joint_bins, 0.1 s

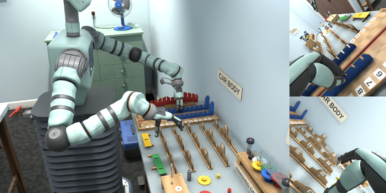R joints -10 56 15 128 67 -72 39, 403 -392 147, 21 2 -98, 98 8 21, 81, tips 13 -10 103, 18 89 104, 3 90 105. L joints 61 28 -61 68 108 -61 -32, 518 5 32, 1 -5 -100, -9 99 -5, 0, tips 13 -34 104, 18 -46 105, 4 -47 105. Torso joints 286. Base. Camera 265 -1309 751, 5 90 -43, 100 -8 -5

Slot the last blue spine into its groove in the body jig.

128 128 128 128 128 128 128 255 128 128 128 128 128 128 128 128 128 127 129 128 130 126 129 129 0 128 128 128 128 128 128 128 128 128 128 128 128 128
